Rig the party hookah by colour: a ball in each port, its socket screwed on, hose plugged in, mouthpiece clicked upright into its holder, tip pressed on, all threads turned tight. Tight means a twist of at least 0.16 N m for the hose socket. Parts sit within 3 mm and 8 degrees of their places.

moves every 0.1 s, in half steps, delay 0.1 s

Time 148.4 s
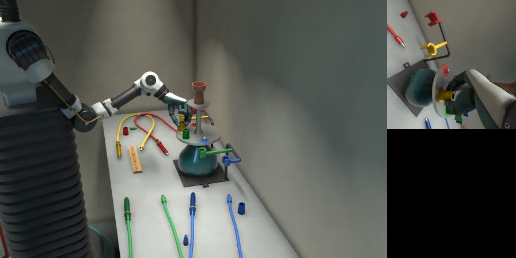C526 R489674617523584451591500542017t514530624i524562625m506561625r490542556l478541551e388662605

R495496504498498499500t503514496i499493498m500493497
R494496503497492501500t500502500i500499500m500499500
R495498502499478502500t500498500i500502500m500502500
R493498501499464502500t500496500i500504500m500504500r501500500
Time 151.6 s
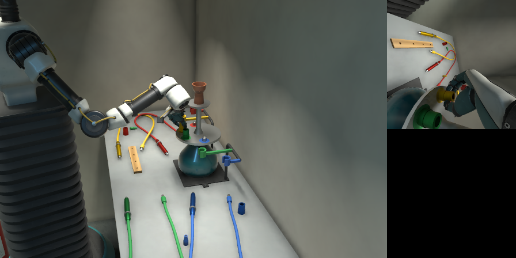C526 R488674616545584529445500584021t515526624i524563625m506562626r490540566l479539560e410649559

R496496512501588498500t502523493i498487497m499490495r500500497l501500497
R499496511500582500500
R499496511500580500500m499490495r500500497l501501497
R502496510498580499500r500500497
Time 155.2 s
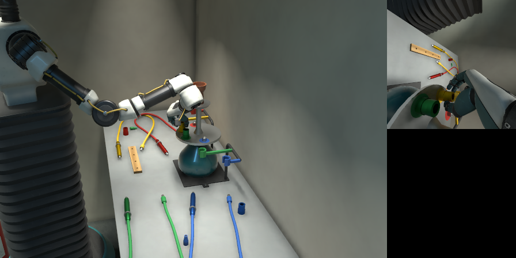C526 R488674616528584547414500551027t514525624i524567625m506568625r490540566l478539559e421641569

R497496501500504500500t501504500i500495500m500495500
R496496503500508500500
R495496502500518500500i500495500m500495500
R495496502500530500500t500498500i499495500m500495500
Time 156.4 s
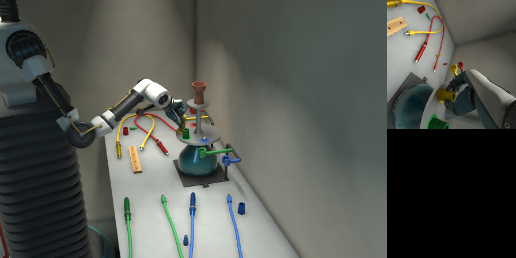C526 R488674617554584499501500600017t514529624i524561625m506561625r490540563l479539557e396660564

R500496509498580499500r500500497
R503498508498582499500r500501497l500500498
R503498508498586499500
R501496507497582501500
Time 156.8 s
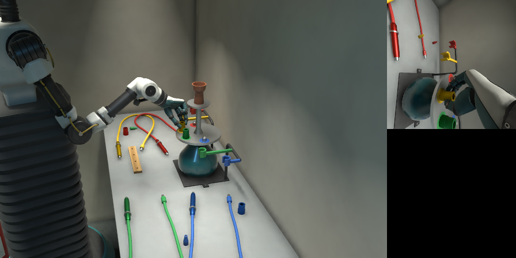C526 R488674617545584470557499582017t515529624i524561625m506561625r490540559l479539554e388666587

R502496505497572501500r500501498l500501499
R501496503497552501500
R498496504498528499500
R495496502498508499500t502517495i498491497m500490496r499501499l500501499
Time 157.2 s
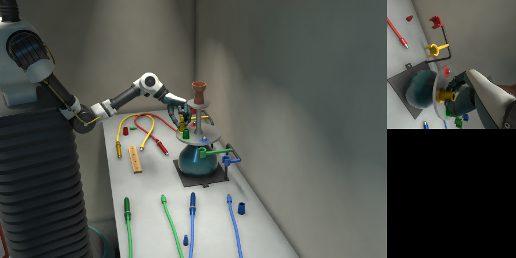C526 R489674617524584452589500545017t515529624i524561625m506561625r490541557l479540552e388662604

Rt502519494i498490496m500489495
Rt502520494i498489496l500501499
R496496500499498502500t501510497i499494498m500494497
R496496500499494502500t500499500i500499500m499500500r501500500l500499501
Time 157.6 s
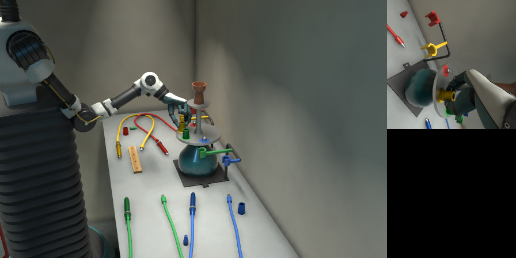C526 R489674617523584451591499541017t515529624i524561625m506562626r490542556l478541551e388662605

R496496500499484502500t500497500i500502500m500502500
R494498499500472500500t500496500i500504500m500504500
R492498498500454500500t500496500
R490498497500432500500t500498500
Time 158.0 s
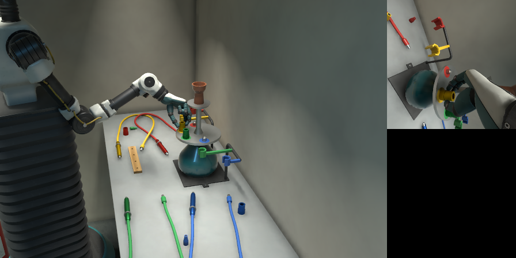C526 R488674617530584455584500554024t515526624i524564625m506565626r491542557l478540552e387663602

R491496495500418500500t500501500i500501500
R494496495500416500500t500501500i500502500m500502500r500498503l501500502
R495496493500416500500r500498506
R495498493502416501500m500501499r499500505l501499505
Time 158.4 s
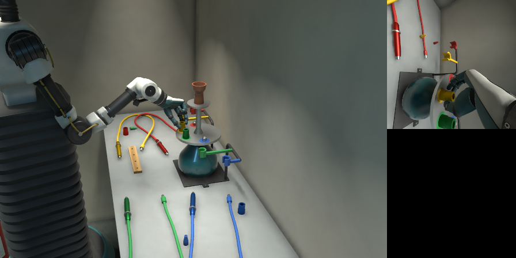C526 R488674617550584477542500591026t515526624i524567625m506567626r491541558l478540553e388666584

R497498494502416501500r499500503
R497498494501416503500r500500502l500500502
R499496493501414503500r500500502l500500502
R502494492502410501500r500500502
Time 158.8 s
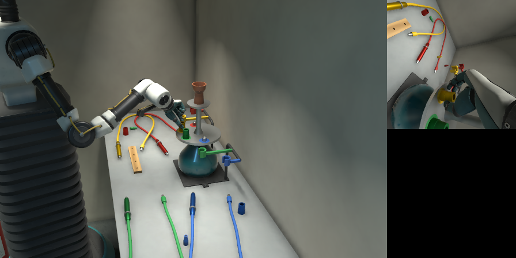C526 R488675617554584509482501598027t515525624i524568625m506568625r490540563l479539557e398658561

R505496491502406501500r500500502
R505496494502408501500r500500502l500500502
R504494497502420501500
R500494500499440502500r500500501
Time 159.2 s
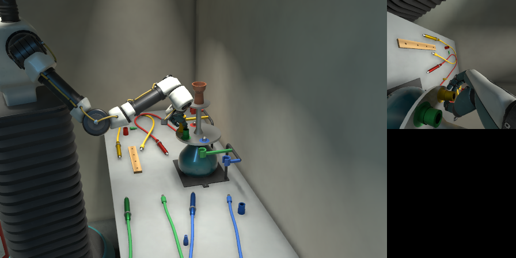C526 R488675616537584541426500567027t515525624i524568625m506568625r490541565l478539559e414646562

R498494499499468502500
hold
hold
hold
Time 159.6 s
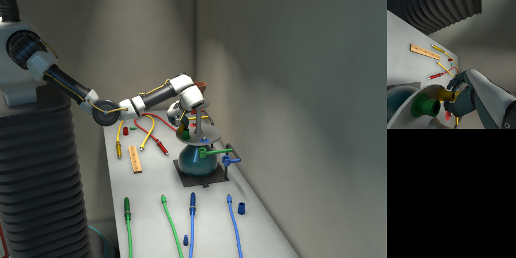C526 R488674616527584547414500551027t515525624i524568625m506568625r490541566l478539560e421640570

hold
R496496503500504500500t500503500i500496500m500497500
R496496503500510500500t500505500i500495500m500496500
R495496502498518499500t501500500i500494500m500496500
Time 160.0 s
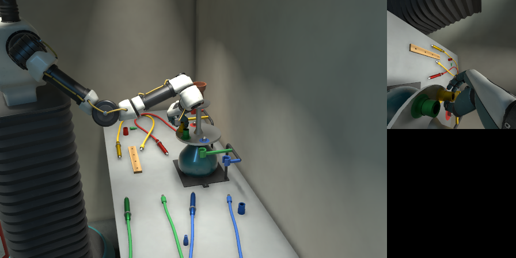C526 R488674616528584547415500552025t515526624i524566626m506566625r490541566l478539560e421641569

R495498502498528499500t500499500i500494500m500496500
R494498503500554500500i500496500m500496500
R492498507500580500500i499500499m500496500
R491498509501592498500i499500499m500495500
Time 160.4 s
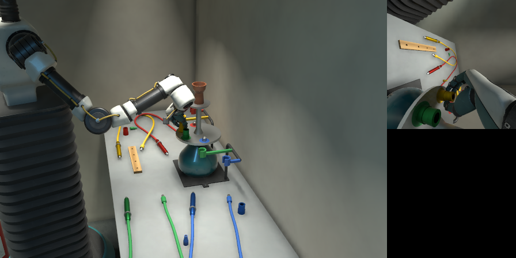C526 R488674616540584535434500575022t515525624i525561626m506562625r490541566l478539560e415646563

R494498511501594498500t501508499i499495499m500497499l501500499
R496498512501590498500t501516496i499491498m500494497r500500497l501500497
R499496511501584498500t502523493i498487496m500490494
R500496509501582498500t502521493i498489496r500500497
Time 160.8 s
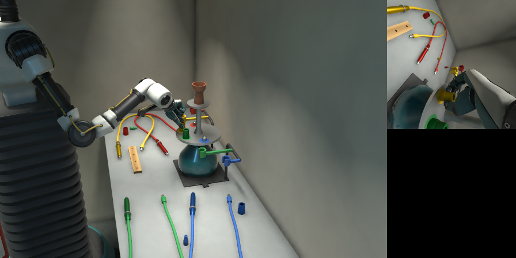C526 R488675617554584503494500600018t515528624i524559625m506562625r490540564l479539558e399657560

R503496508498580499500t502521493i498489496m499489495r500500497l501500497
R503496508498580499500
R503498506496582498500r500500497
R504498505496586498500r500500497l500500498
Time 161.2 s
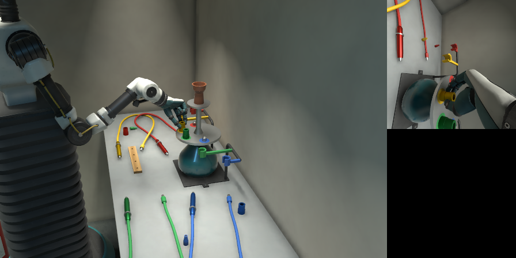C526 R488675617547585474550499587017t515529624i524559625m506562625r490540561l480539555e389665581

R504496505496582500500
R504496502498574499500
R502496501498554499500t503520494r500501498l500501498
R498496499496526498500
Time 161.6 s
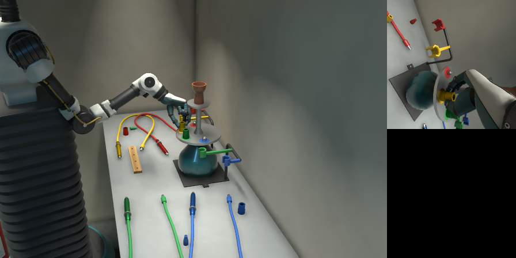C526 R489675618526585453588499547016t514529624i524559625m506562625r490540559l479539553e387663602

hold
Ri498489496r499501499l500501499
hold
Rt501510498i499494499m500494498
R495496497499494502500t500499500i499500500m500499500r501499500l500499500
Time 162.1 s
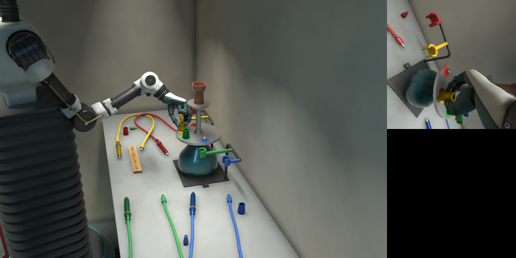C526 R489674618523584451591499541016t515529624i524559625m506562625r490542557l478541551e388662605

R496498495499484502500t500498500i500502500m500502500
R494498495499472502500t500496499i500504499m500504499
R492498494500454500500t500496499i500504499m500504499
R492498494500432500500t500497500
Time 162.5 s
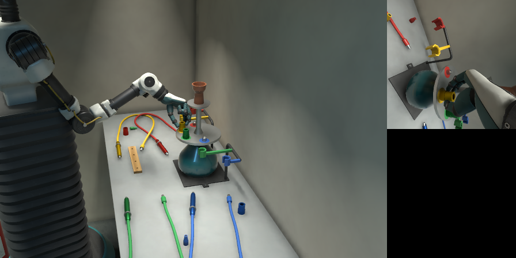C526 R488674618529584454584500554023t515526624i524563625m506565625r491541557l478540551e387663603

R492496494500418500500t500500501
R492496494500414500500t500501500
R494496495500414500500i500503500r500500502l501500502
R497496494500416500500t500501500r499500503
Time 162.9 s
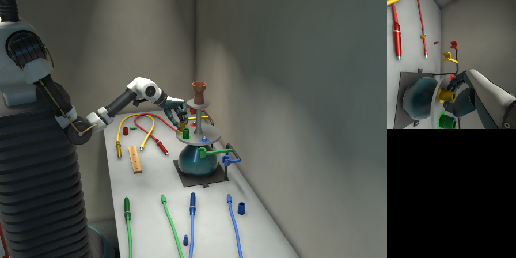C526 R488675617549584477542500591026t515525624i524565625m506567625r491541557l478540551e388665584

R497496494502416501500r499499503l500499505
R497496494502416501500r499500506l500499503
R497494492502412501500i500500501
R500494491502410501500m501501500l500500502
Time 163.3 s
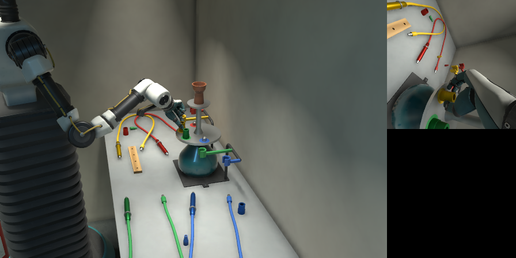C526 R488675617554584508483501599027t515525624i524567625m506567625r490540562l478539556e398658561

R505494491502404501500r500500502
R505494494502408501500r500500502
R504494497502418501500l501500502
R501494498502440501500
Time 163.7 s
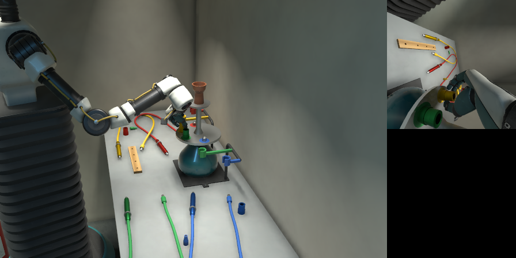C526 R488675616537584540426500568027t515525624i524567626m507568625r490540565l478539557e414647562

R498492499500468500500
Rl500500501
hold
hold
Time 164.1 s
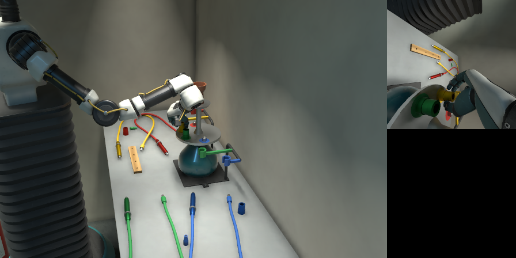C526 R488674616528584547414500551028t515525624i524567626m507568625r490540566l479539559e421641570

hold
R496496503500504500500t500504500i500495500m500497500
R496496503500510500500t500505500i500494500m500495500
R495498502500518500500t500501500i500494500
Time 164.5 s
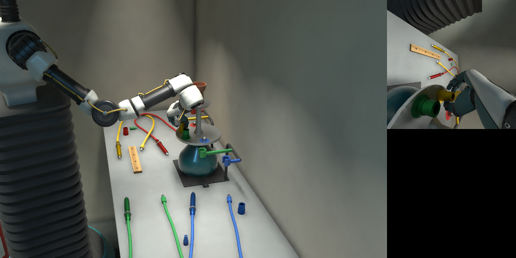C526 R488674616529584546415500552025t515526625i524565626m507567625r490540566l479539559e420641569

R495498502500528500500t500499500i500493500m500495500
R494498503500554500500i499499500m500495500
R492498507500580500500m500495500
R491498509501592498500t501505499i499495498m500499499
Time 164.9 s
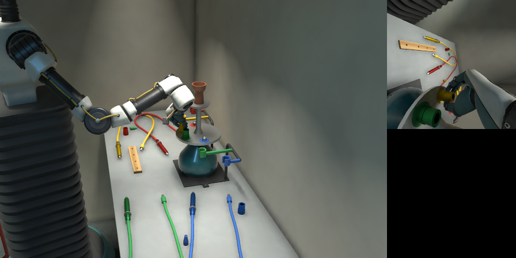C526 R488675616541584535434500575022t515525625i524561626m507562626r490540566l479539559e415646563

R494498511501594498500t501511498i499492498m499496498r500500498l500501499
R496498512501590498500t501512497i499492498r500500497l501500498
R501496512501584498500m499494498l501500497
R502498510498580499500t501511497i499493498r500500497l501500497
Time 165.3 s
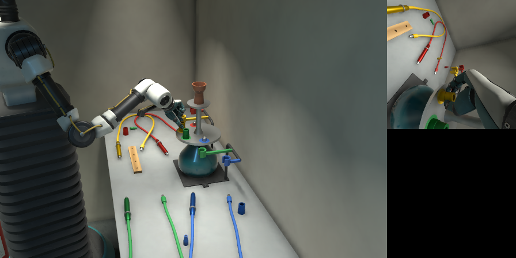C526 R487675617554584503494500600018t515528624i524559626m506562625r490540564l479539558e399657560

R503498508498580499500t501512497m500494497r500500497
R503498506498582499500t501513497i499492498m500493497l500501498
R504498505498582499500t501514496i498492497r500501498l500501498
R504498505496586498500t501515496i498491497m500492497r500501498
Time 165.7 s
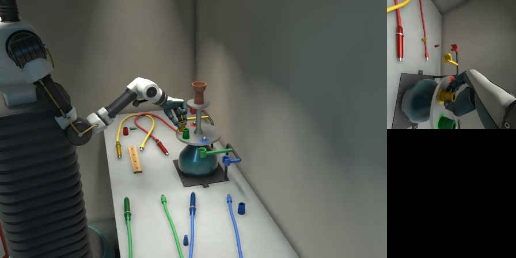C526 R488675618546585474550499586017t515528624i524559626m506562625r490540561l479540555e389665581

R504498502496582498500t502516496r500501498l500501498
R504498502496574500500t502518495i498489497m499490496r500501498
R503496499496554500500t502519494i498489496m499489495l500501498
R499496497498526499500t502520494i498488496m499488495r500501498
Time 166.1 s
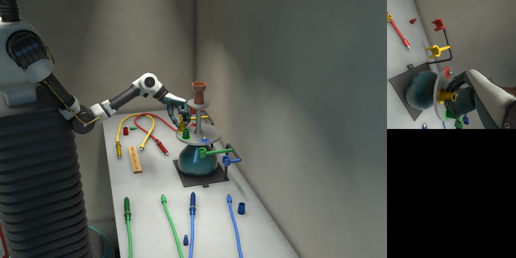C526 R489675618525584453588500547017t515528624i524558626m506562626r490541559l478541553e387663602

Rt502522493i497488495
hold
Rm499488495r499501499l500500499
R496498495497498501500t501511497i499493498m500493497r500500499
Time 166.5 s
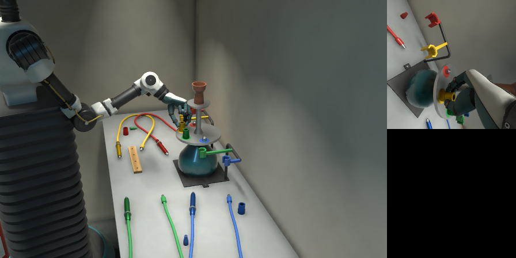C526 R489675618523584451591499541016t515529624i524558626m506562626r490542557l478541552e388662605

R496498495497494501500t500499500i501499500m500499500r500500501l500500501
R494498495497484501500t500497500i501502500m500502500r500500501l500500501
R494498495497472501500t500496500i500504500m500504500
R492498494500452500500t500495500i500509499m500505499r500499502l500500501
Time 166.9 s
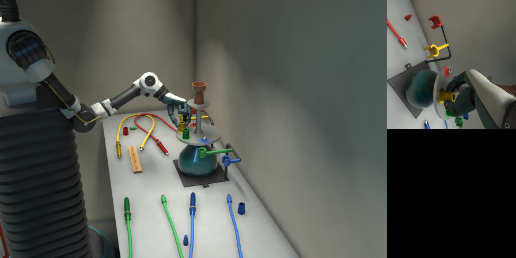C526 R488674618526584452588500548021t515527624i525561626m506564626r490542558l478541552e387662604

R492498494500430500500t500498500i499509499m500505499r500500502l501498503
R493498492500418500500t500501500i499508499m500502499r500497504l500499503
R493496492500414500500i499502500r500497504l501498504
R493496492500414500500i500499500m500499500r500498504l501498503
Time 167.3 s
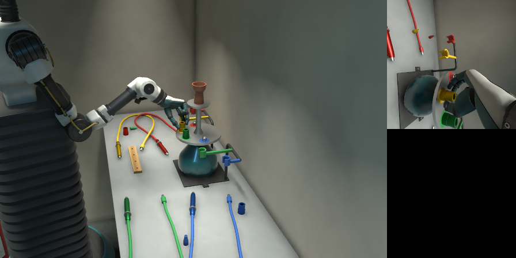C526 R488675617545584470555500583030t515525624i524570625m506569625r490540561l478540555e387665590

R495494493500416500500l501499503
R497494494500416500500i500498500r500500502
R497496494502414501500r500501502
R497494492502412501500l500500502
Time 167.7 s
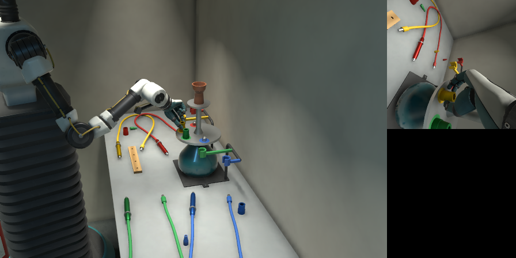C526 R488675617554584500498501600027t515526624i524568625m506568625r490539564l479539558e395661566

R500492491502408501500
R504494493502404501500
R505494494502408501500
R505492496503418499500
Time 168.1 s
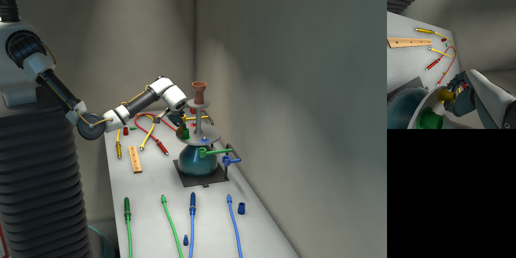C526 R488675616542584533438501578027t515526624i524568625m506568625r490540566l479539560e409650559

R501492498503438499500
R497492501500468500500
R496494500
hold
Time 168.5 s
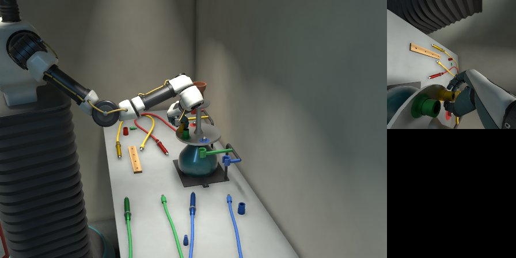C526 R488675616528584547414500551027t515525624i524568625m506568625r490540566l479539560e420641569

R496496498500500500500
hold
Rt501501500
R496496503500502500500i500496500m500495500
R496496503500506500500
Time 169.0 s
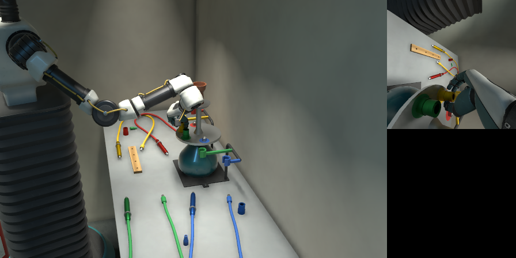C526 R488675616528584547414500551028t515525624i524568625m506568625r490540566l479539560e421641570

R496496500500512500500i500496500m500495500
R496496500500520500500i500496500m500495500
R495496502498536499500i500496500m500495500
R493498505498562499500i500496500m500499500
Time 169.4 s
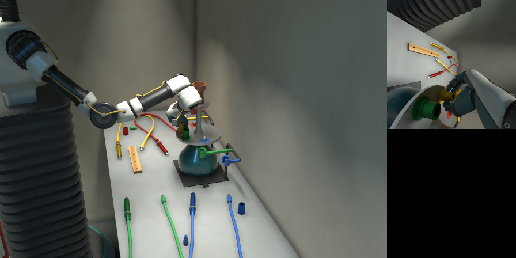C526 R488675616531584544419500558023t515525625i524563625m506562625r490540566l479539560e419643567

R491498509500584500500t500508498i500498499m500497498l500500499
R493498510501594498500t501517495i499494497m500493496r500501498l501500498
R494498511501594498500t502526492i498490496m499488494r500500497l501500497
R496496512501588498500t503525492m499487494
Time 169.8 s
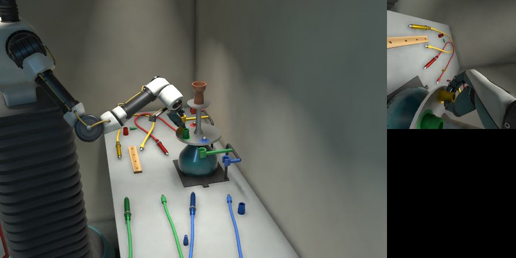C526 R488675616550584521460501592019t514527624i524561625m506562625r490540565l479539559e405652557

R496496512501584498500i498490497r500500497l501500497
R499496511501580498500m500487494r500500497
R500496509498580499500l501501498
R500496509498582499500r500500497l500500498
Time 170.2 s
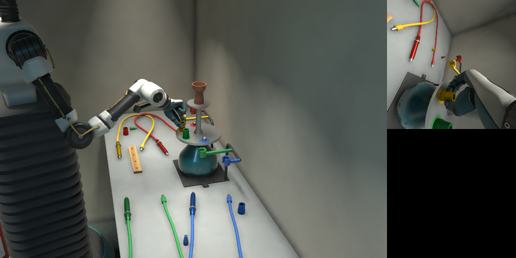C526 R488675617553584490520499598017t514529624i523560625m506561625r490540561l479539556e393663570

R503496508498584499500
R503498508498586499500i498489496m499486494r500501497l500500498
R502496505496580500500
R502496505496570500500
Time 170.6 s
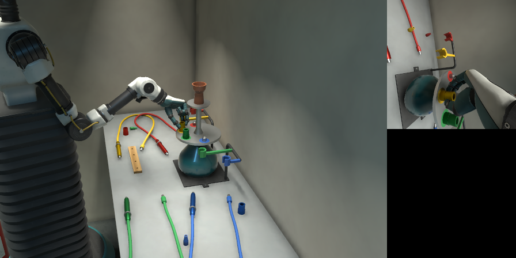C526 R488675617538585462572499569017t515529624i523560625m506562625r491540559l479539553e386665595

R501496503497546501500r499501498l500501499
hold
R496496500498504499500t503521493m500487494r499501499
Rt502516495i499492497m500489495r500502499l500501499
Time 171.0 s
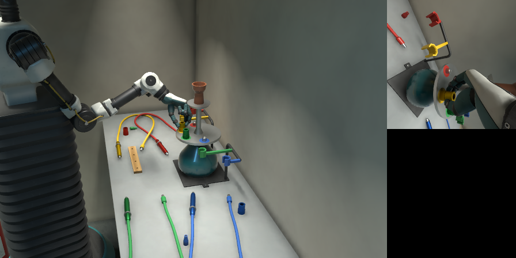C526 R489675618522584451591500542017t515529624i523561625m506562626r490541557l479540552e388662605

Rt502519494i499490497m500487494
Rt502517495i499491497m500489495
R495496502499496502500t501507498i499496499m500495498r500499500
R493498501499492502500t500499500i499501500m500501500l500499501
R494498499499482502500t500497500i499503500m499503500
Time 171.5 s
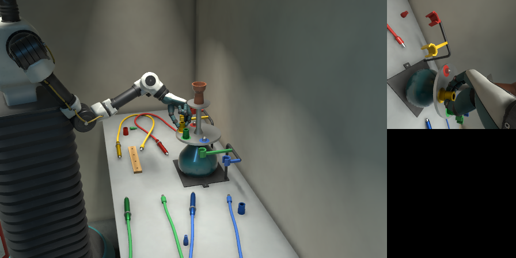C526 R489675618523584451591499542018t515529624i524561625m506562626r490543556l478541551e388662605

R492498498499468502500t500496500i500504500m500504500
R492498498500446500500
R491498495500426500500t500499500
R492496494500416500500
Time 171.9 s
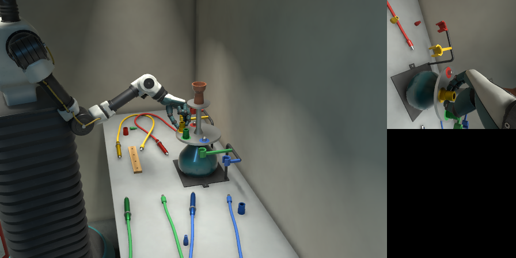C526 R488675617533584457579500562026t515526624i524565625m506567626r490542556l478540552e386664599

R494496495500416500500i500501500m500501499r500499502l501500502
R496496495500418500500r500499504l501499504
R496496495502418501500i500501500l501499503
R497496494502416501500i500501500r500499506l500499505
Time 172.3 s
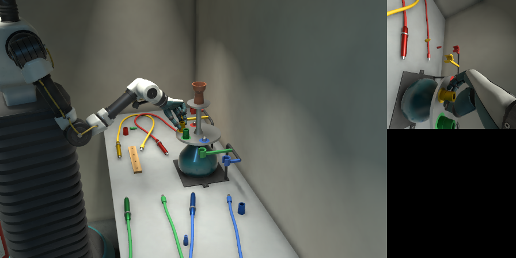C526 R488675617552584482531501595026t515526624i524566625m506567625r490541558l478540553e391665576

R497498492502414501500
R499496493502414501500r500500504l500500503
R501494494502422501500r500500502l501500502
R502494496502436501500r500500502
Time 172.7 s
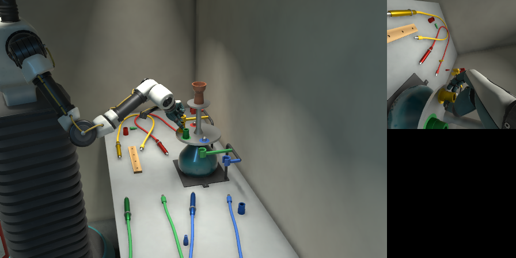C526 R488675617552584515471501596027t515526624i524567625m506568625r490540564l478539558e402655558

R501494498502462501500
R497494501502486501500
R496496500
Rt499501500
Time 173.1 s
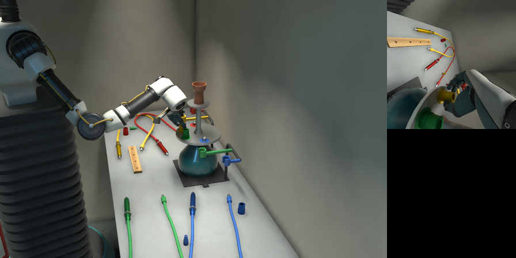C526 R488675617545584531444500583028t516525624i524567625m506568625r490540566l479539559e409649558

hold
hold
R499498502
hold
hold
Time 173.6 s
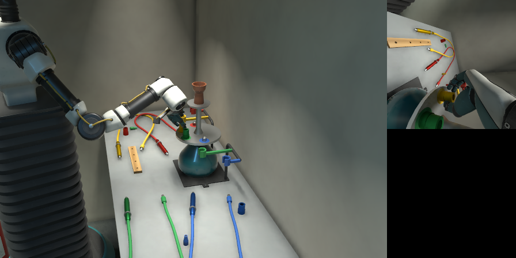C526 R488675616545584531444499583027t515525624i524567625m506568625r490540566l479539559e409649558

Rt500502500
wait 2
R497496501498504499500t500499500i500496500m500495500
R497496501498508499500
R496496503500516500500t500499500i500496500
R495498504500528500500i500496500m500495500
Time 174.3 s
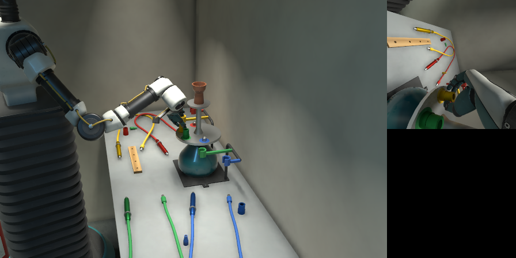C526 R488675616546584529446500584024t515525624i524565625m506564625r490540566l479539559e409650558

R495500506500554500500i500496500m500495500
R495498509500576500500i500495500m500495500
R497496510498584499500t501509498i499497499m500497498
R500496509498582499500t502523494i498492497m499491495r500500498l500501498
